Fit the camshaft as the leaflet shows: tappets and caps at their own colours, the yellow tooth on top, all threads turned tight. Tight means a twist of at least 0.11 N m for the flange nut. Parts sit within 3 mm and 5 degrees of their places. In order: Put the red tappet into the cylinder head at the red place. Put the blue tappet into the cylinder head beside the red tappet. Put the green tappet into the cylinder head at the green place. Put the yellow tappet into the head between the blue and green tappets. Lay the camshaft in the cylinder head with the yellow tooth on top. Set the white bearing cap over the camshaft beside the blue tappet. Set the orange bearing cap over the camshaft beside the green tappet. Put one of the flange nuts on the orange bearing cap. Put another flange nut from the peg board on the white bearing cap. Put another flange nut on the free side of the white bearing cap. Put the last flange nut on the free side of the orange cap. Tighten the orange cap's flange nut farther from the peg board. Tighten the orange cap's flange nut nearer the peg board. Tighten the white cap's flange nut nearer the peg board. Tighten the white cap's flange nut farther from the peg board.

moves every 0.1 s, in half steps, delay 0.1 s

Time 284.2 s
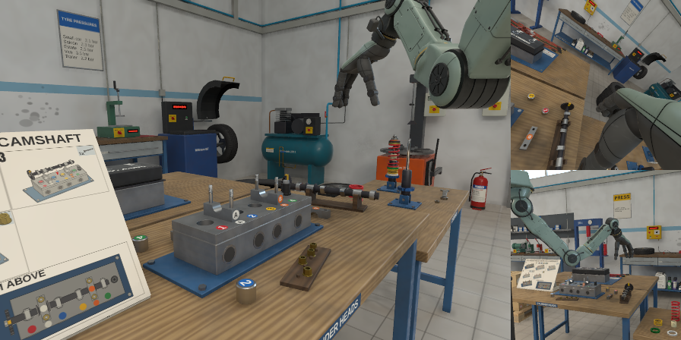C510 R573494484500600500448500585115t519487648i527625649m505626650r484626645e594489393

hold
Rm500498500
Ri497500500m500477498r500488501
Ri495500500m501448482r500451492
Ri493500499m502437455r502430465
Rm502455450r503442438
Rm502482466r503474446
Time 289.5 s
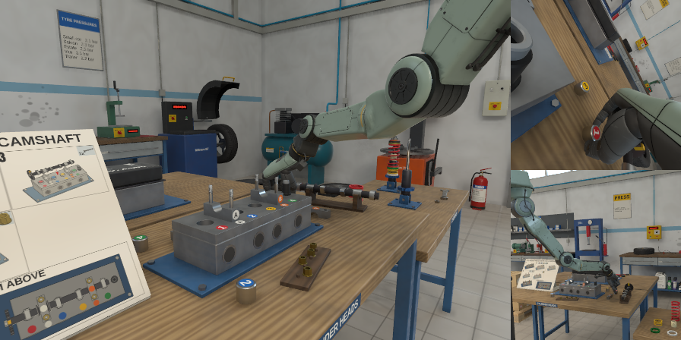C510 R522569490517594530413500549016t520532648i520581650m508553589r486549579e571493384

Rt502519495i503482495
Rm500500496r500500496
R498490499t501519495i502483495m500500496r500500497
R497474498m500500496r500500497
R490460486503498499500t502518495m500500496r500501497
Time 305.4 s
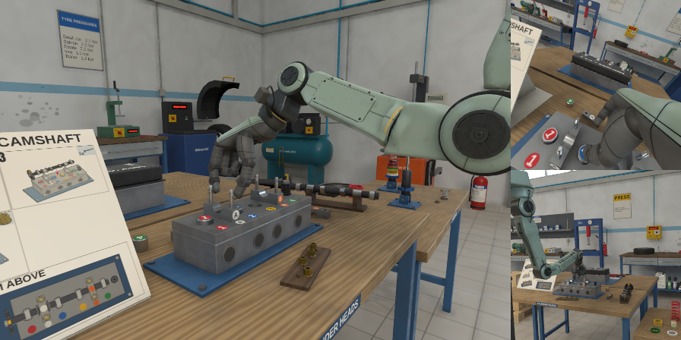C510 R481541418479594474422500563027t519524649i519589650m508552589r486548580e572508352

R403504532484498513500
R402516510484500513500
R405528488486502515500
R406536479486502515500
R412536481487504513500
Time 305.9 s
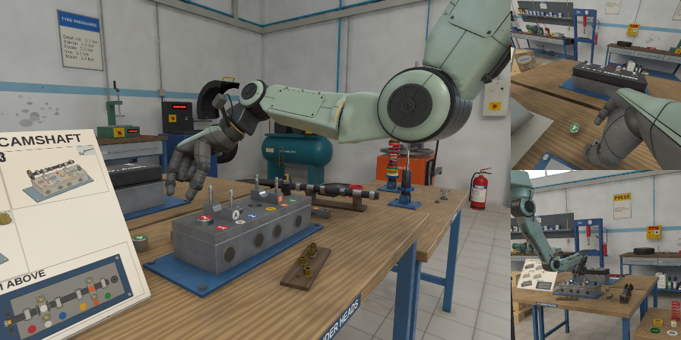C510 R454546419469586459422501562027t519524649i519589650m508552589r486548580e557499364

R430524490491504511500
R451514499496504507500
R474504502
hold
hold
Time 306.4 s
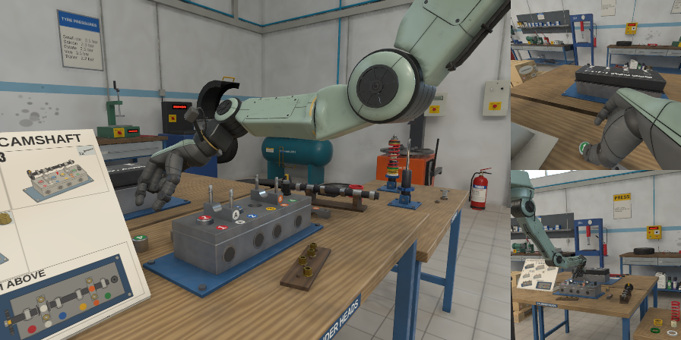C510 R443549418464582456423500564027t519524649i519589650m508552589r486548580e550494368

R501502498
hold
R500506500
R500518500e500518500
R500532500e500536500
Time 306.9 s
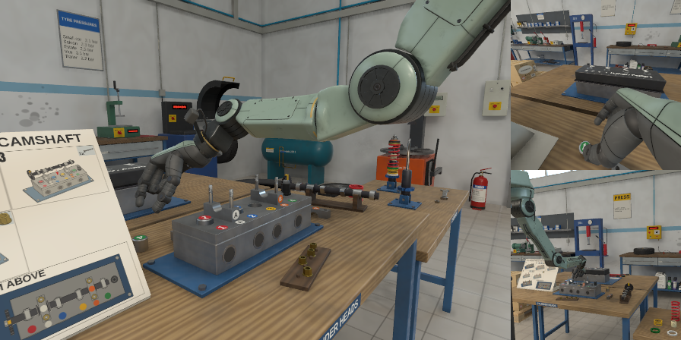C510 R443552418463582456423500564027t519524649i519589650m508552589r486548580e550496367

R500540500e500544500
R500538500e500542500
R500528500e500530500
Re500514500
hold
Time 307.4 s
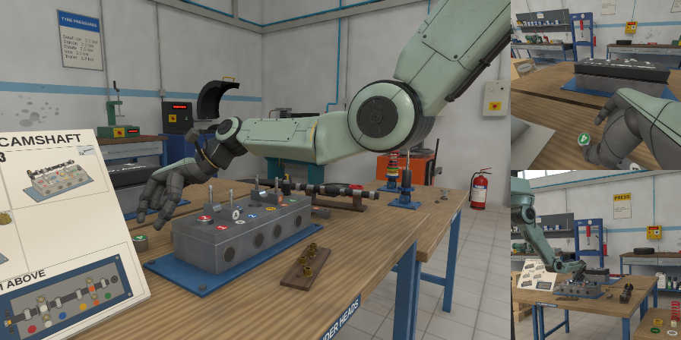C510 R443560418463582456423500564027t519524649i519589650m508552589r486548580e551505367

hold
hold
R500500500
R504488505504500498500
R506474506507500493500
R500476500512500489500
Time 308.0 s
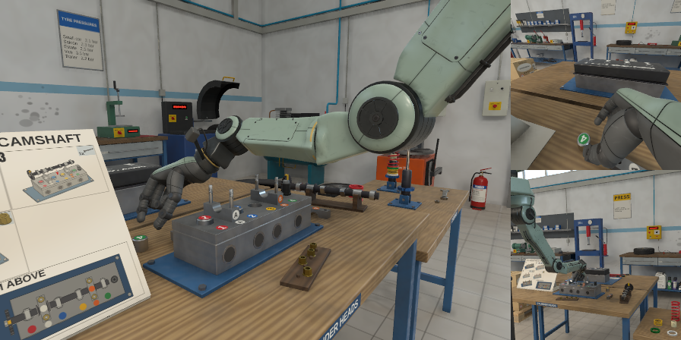C510 R443558419465583458423500564027t519524649i519589650m508552589r486548580e551505367

R494486491515498488500
R490504486514498490500
R489516488510500492500
R493516493
R496508495501500498500
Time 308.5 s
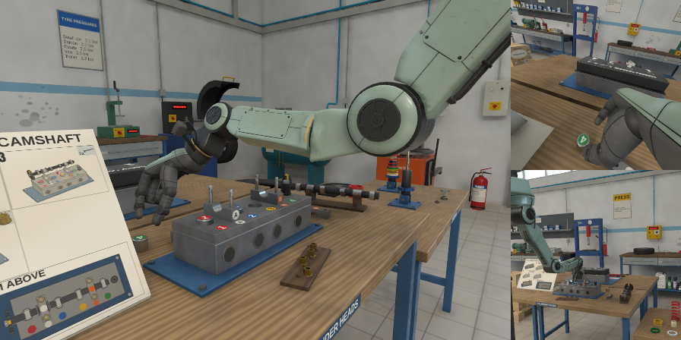C510 R442558417473590467423500564027t519524649i519589650m508552589r486548580e549505364

R498504499
R498502499
R500502500
hold
hold
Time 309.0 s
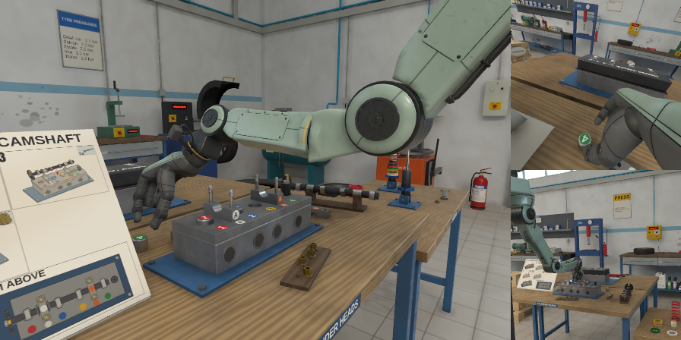C510 R441559416473591467423500564027t519524649i519589650m508552589r486548580e548505364

hold
R496520492
R488538485
R485544486
R488538490
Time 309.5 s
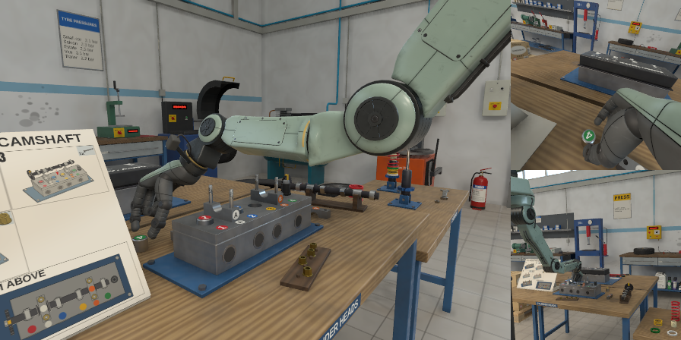C510 R439566414473591467423500563027t519524649i519589650m508552589r486548580e547505363

R494522491
hold
hold
R500500500
hold
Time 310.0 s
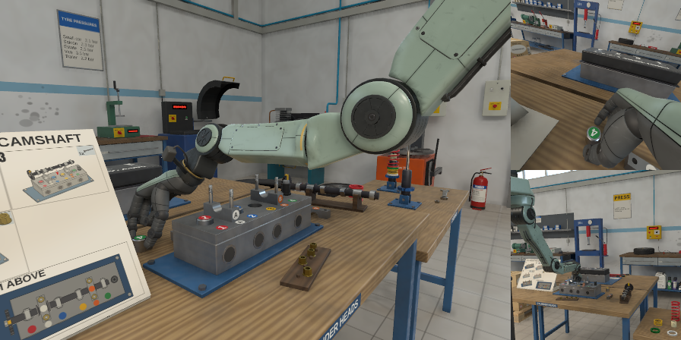C510 R439568413473591467423500564027t519524649i519589650m508552589r486548580e546504363

Rt500502500i500499500
Rt501505500i501495500
Rt501508500i501492500
Rt500510500i501490500
Rt500502500i500499500
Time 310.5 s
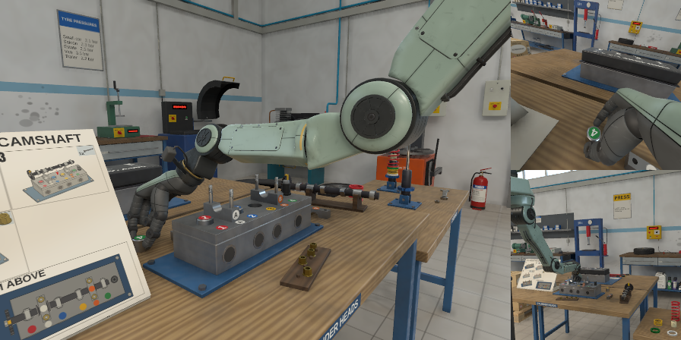C510 R438568413473591467423500564016t520532649i520581650m508552589r486548580e546504363

Rt501507498i501493498m500500498r500500498
Rt501514496i502486496m500499496r500500496
Rt502518495i503483495
R502496501m500500496r500500496
R502484501i502483496m500500496r500500497
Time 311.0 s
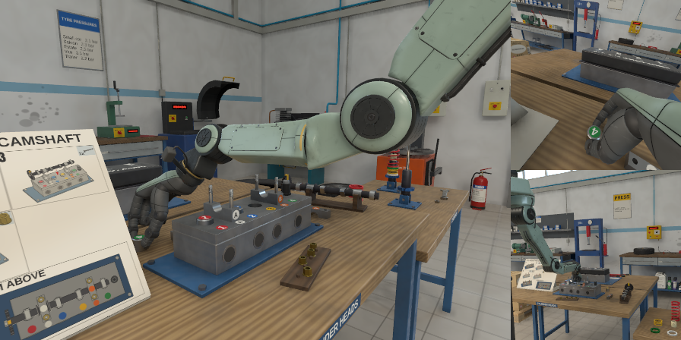C510 R439568413473591467423500564012t520534648i521579649m508552585r486548575e546504363

R506470502499498502500m500500496r500500497
R522462507497494501500m500500496r500501497
R542456513496490502500m500500496r500501497
R562446522495486504500
R574442525493484503500m500501497r500501497
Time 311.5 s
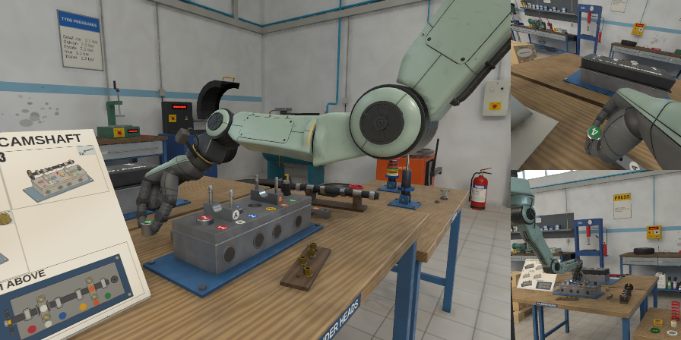C510 R447557416474589463419500558012t520534648i520579650m509552579r486549570e552507364

R581440527493484503500
R581440529493484503500
R581442529493484503500m500501499r500502499
R582444528493486503500
R584446529493486503500
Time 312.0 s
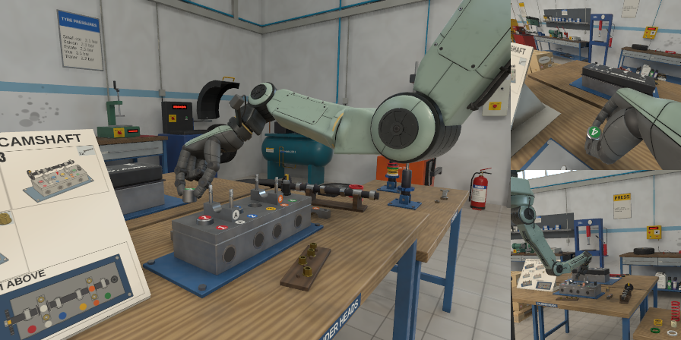C510 R469541423476586456412499547013t520534648i520579650m509554576r486552568e562509369

R586448530496486502500
R586450533497486501500
R588456534498486499500
R588460537501486498500
R590468538504484498500
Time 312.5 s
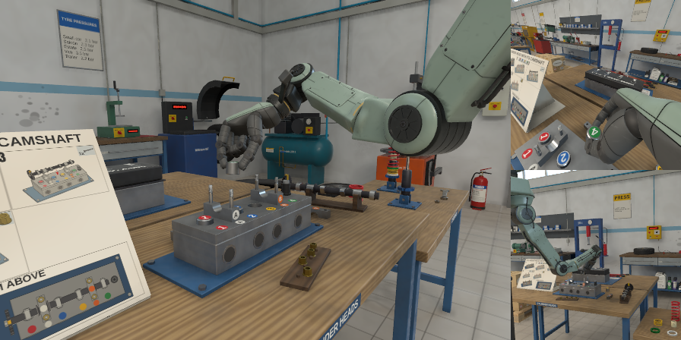C510 R494528432481586453407499536013t520534648i520579650m509554576r486552568e569507377

R587488538507480497500
R578510537511478495500
R558542531509480494500
R540568524508482496500
R521570512505490496500
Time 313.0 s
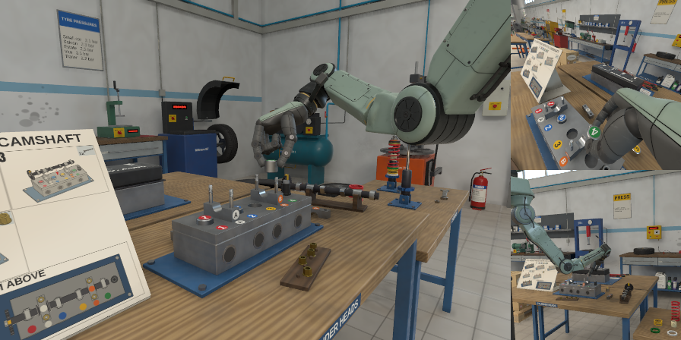C510 R513535440491590457402499518013t520534648i520579650m509554576r486552568e574503384

R508556503504496498500
R502536501
R500516500
R500506500
R500504500
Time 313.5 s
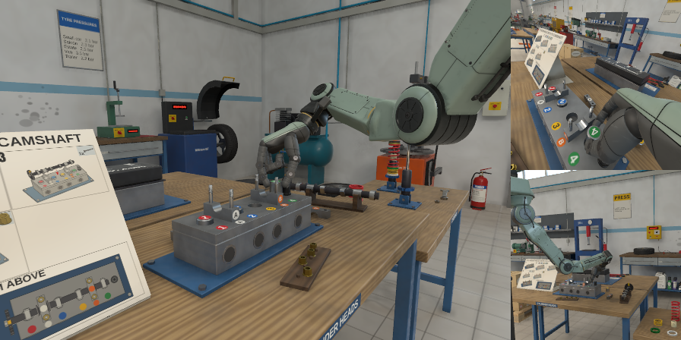C510 R514544441493590458401500516013t520534648i520579650m509554576r486552568e575504383

hold
hold
hold
R504502498
R507508497
R504514498
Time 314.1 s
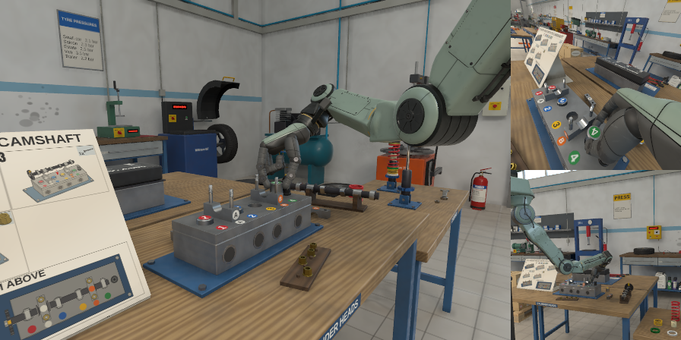C510 R514545441493591458401500516013t520534648i520579650m509554576r486552568e575505383

R501518498
R500518500
R500516500
R500510500
hold
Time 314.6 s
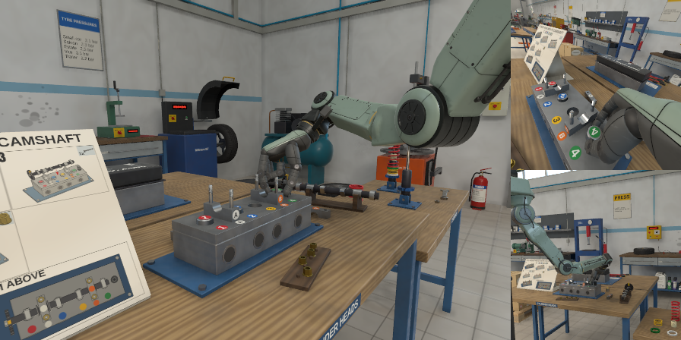C510 R514549441493591458401500516013t520534648i520579650m509554576r486552568e575505382

hold
Rt501513497i502487496
Rt500504499i500496499
Rt500499500i500501500
hold
Rt500499500
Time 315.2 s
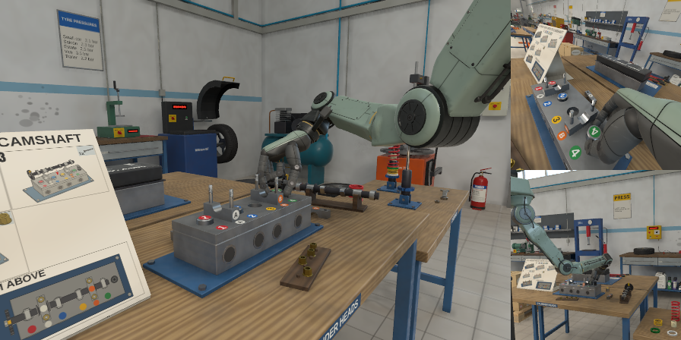C510 R514549441493591458401500516015t520533648i520581650m509554576r486552568e575505382

Rt500499500i500500499
Rt500496500i500502500
Rt499491500i499507500m500499504r500498503
Rt499490500m500498508r500497507
Rt499491500i499504500m500498509r500497508
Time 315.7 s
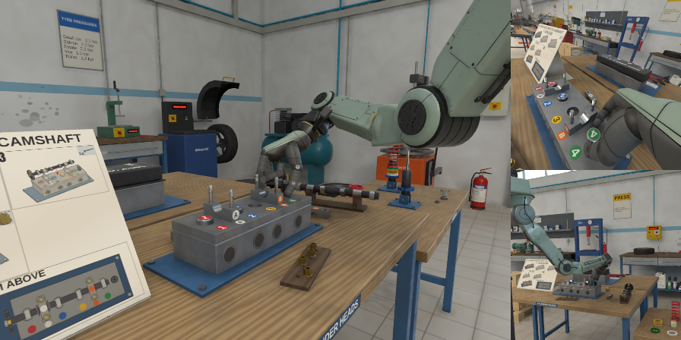C510 R514549441493591458401500516025t520526648i519587650m509552580r486550571e575505382

R502498501t499494501m499500507r500499507
R501478506m499501505r500500505
R500454512501500498500t500499501m500500503r500500503
R491438518513502494500t500503500i500499500m500500503
R480438523524504489500t500504500
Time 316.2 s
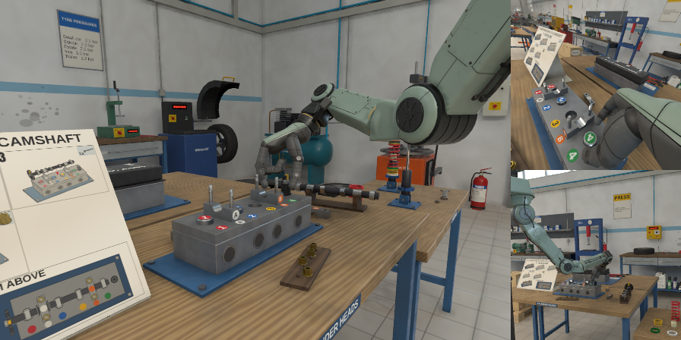C510 R514541443495592462401501517030t519521649i519589650m508552589r486549579e574504384

R468454534531504489500m500501501r500500501
R460478543535506490500
R458504549535506490500t500501500
R460522553536506493500
R462538554538508494500
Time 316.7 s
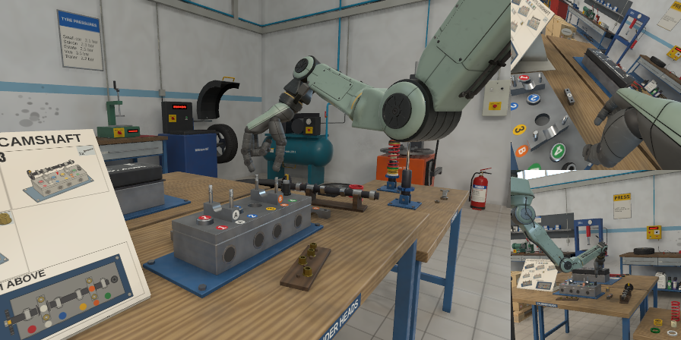C510 R504537457503600493403504524027t519524649i519588650m508552589r486549580e568502383

R465548553538508494500
R469558551538508494500
R471564551538508494500
R479562543535508494500
R484554535527506496500
